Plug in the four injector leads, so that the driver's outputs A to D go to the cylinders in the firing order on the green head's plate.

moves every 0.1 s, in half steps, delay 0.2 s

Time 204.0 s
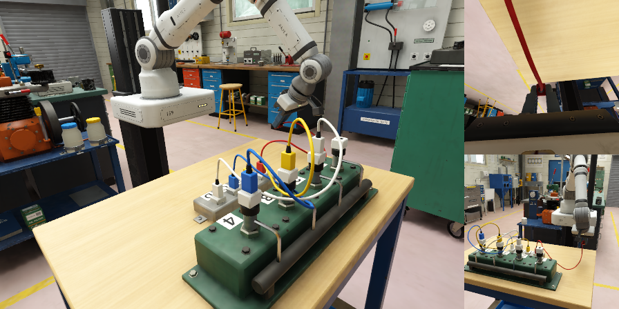C522 R537564469465584542424502435014e500446477

R522458414471498473500
R523458412469498474500
R525462409469498474500
R525462409472498475500
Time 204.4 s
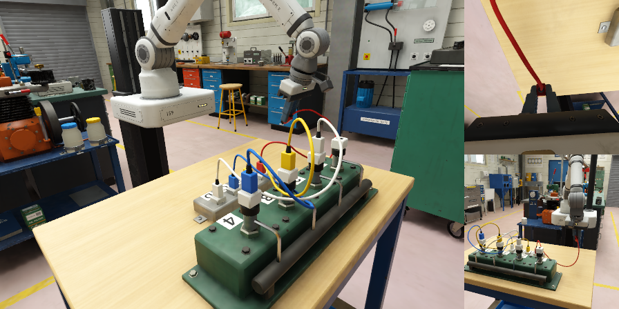C522 R542555451482596523426502433014e492437477

R525464409472498475500
R525466409469498474500
R525470411469500474500
R523472412471500473500
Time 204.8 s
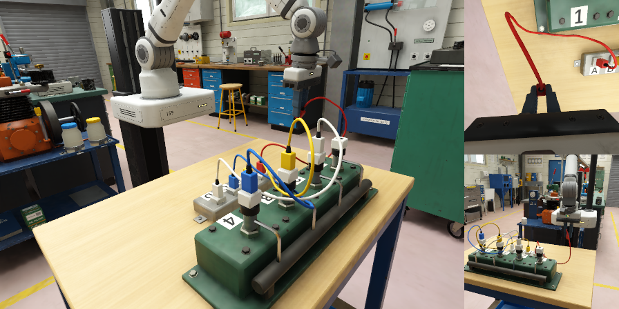C522 R547548432500600503427502432014e486433476

R522474414471498473500
R522476419469498474500
R522480423469498474500
R522484423472498475500
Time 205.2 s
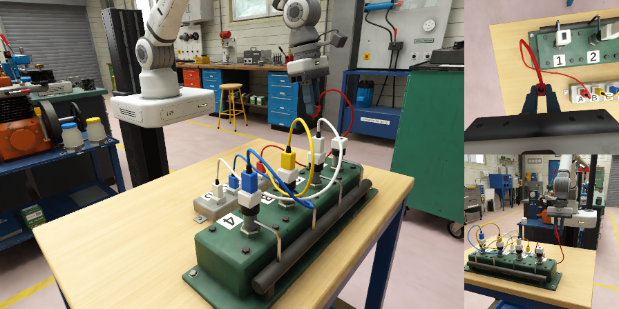C522 R552542414519597483428502431014e482431474

R520492420479500481500
R520500420486500487500
R515514439
R509522464497500497500
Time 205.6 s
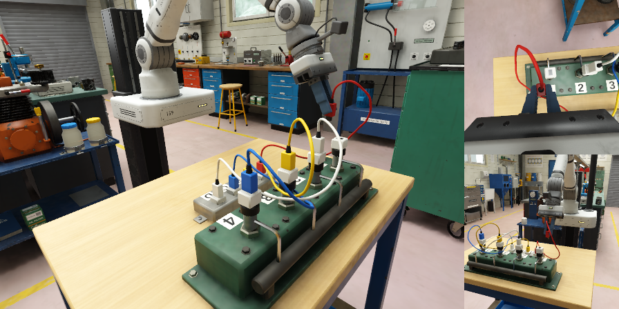C522 R557540398533588467429501430014e482435469

R503516486
hold
hold
R498500501
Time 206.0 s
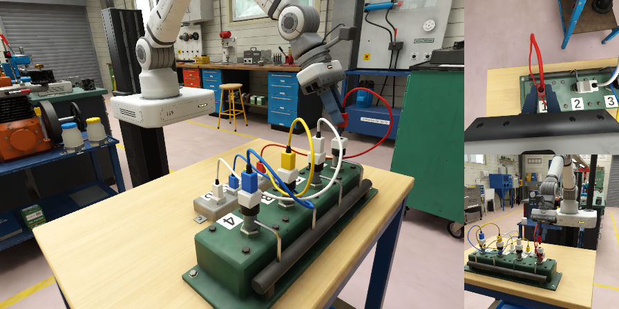C522 R558543391535587465429500430014e483438466

hold
R500508500
R500516500
R500520500
R501518502
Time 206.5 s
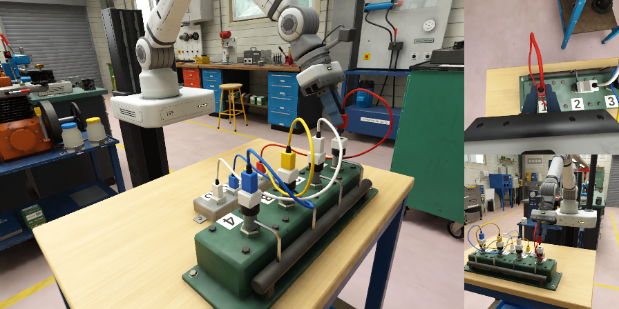C522 R558545391535587465429500430014e483439465

R499518503
R498520501
R500514500
R500512500
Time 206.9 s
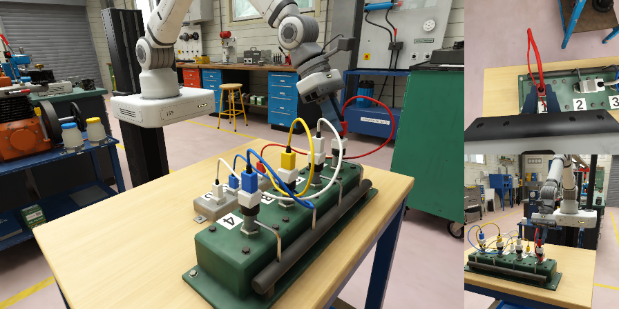C522 R558548391536586464429500430014e484440464

hold
hold
R500516500
R500522500
R500526500
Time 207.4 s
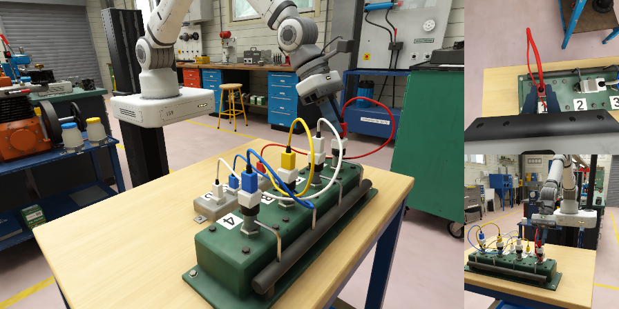C522 R558548391536586464429500430014e485441464

R500528500
R500528500
hold
hold
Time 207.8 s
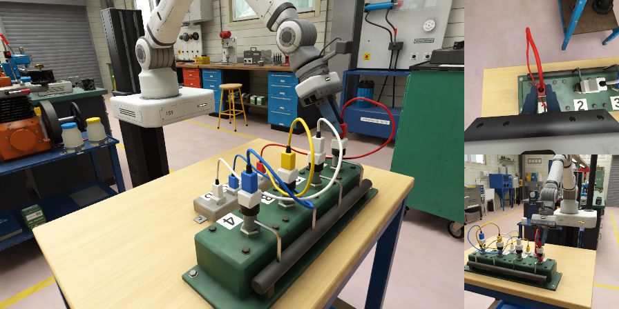C522 R558550391536586464429500430014e485441464

R500508500
R500500500
R500498500
hold
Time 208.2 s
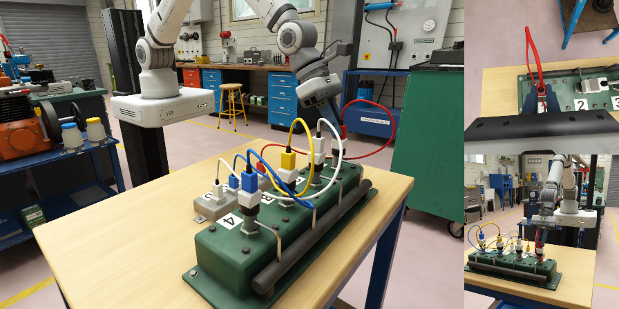C522 R558550391536586464429500430014e485441464

hold
R500496500500500500526
hold
hold
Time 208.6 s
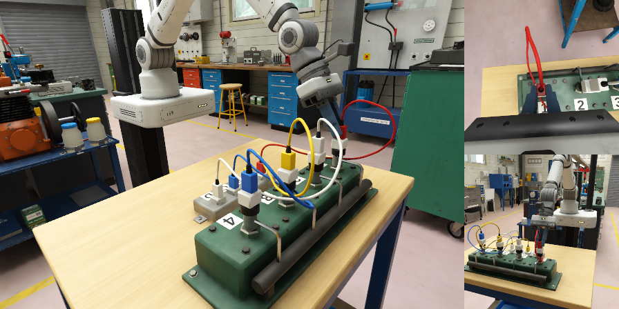C522 R558550391535587465429500430014e485441464

R498500501
hold
hold
R495488504500500500530
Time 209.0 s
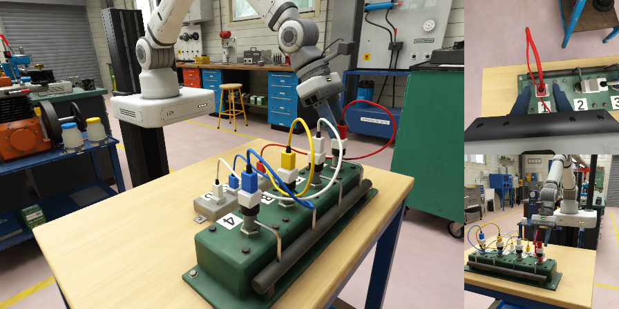C522 R558549391535587465429500430040e485441464

R489468511
R479444522
R467426534
R458422544
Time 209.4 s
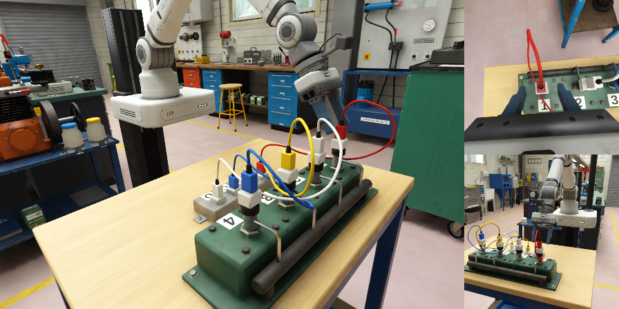C522 R556544393535587465429500430066e482436467

R455426547
R459442541
R469458530
R484476518
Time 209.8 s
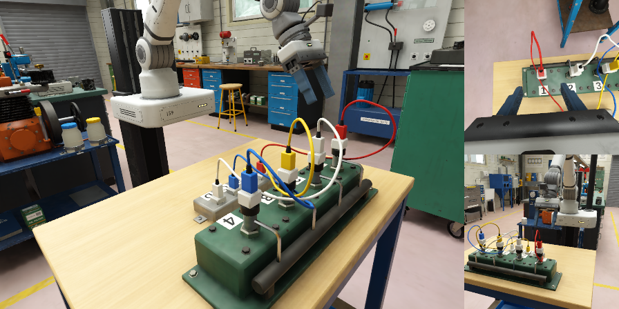C522 R548529402535586464429500430070e472424477

R494490507
hold
hold
hold
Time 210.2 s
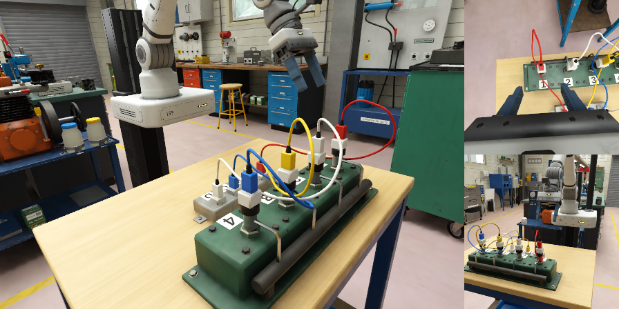C522 R545526404535587465429500430070e470421479

hold
hold
hold
hold
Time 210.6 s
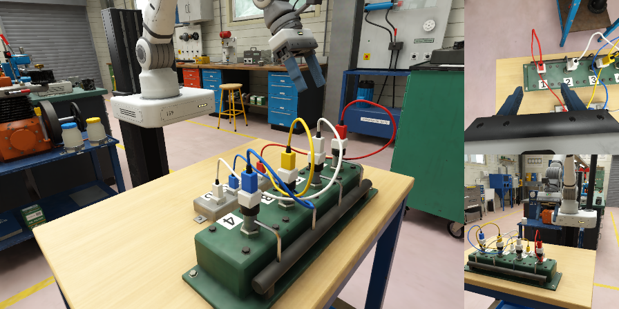C522 R545526404535587465429500430070e470421479

hold
hold
hold
hold
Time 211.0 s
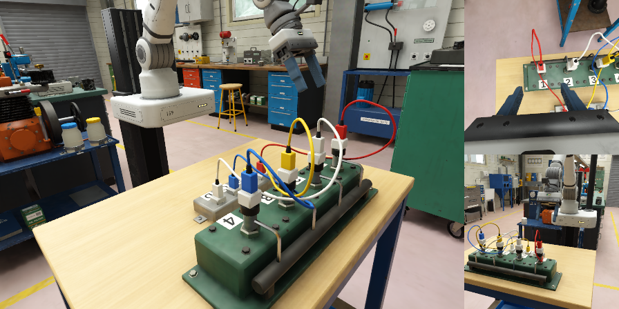C522 R545526404535587465429500430070e470421479

done
